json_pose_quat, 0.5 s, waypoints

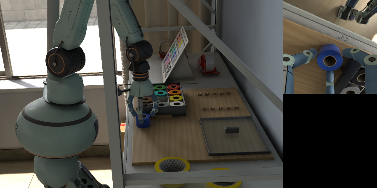R 237 -206 53, 0 0 -100, 31 95 0, 60, tips 0 -38 146, 33 19 146, -33 19 147. Base. Camera -1 -1599 736, 15 91 -39, 98 -19 -5
{"arm": {"position": [0.237, -0.206, 0.053], "rotation": [0.000, -0.160, -0.987, 0.000], "gripper": 0.060, "thumb": [0.000, -0.038, 0.146], "index": [0.033, 0.019, 0.146], "middle": [-0.033, 0.019, 0.147]}, "base": [0.000, 0.000, 0.000]}

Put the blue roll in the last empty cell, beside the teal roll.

{"arm": {"position": [0.237, -0.206, 0.052], "rotation": [0.000, -0.160, -0.987, 0.001], "gripper": 0.050, "thumb": [0.000, -0.035, 0.146], "index": [0.027, 0.015, 0.146], "middle": [-0.029, 0.017, 0.147]}}
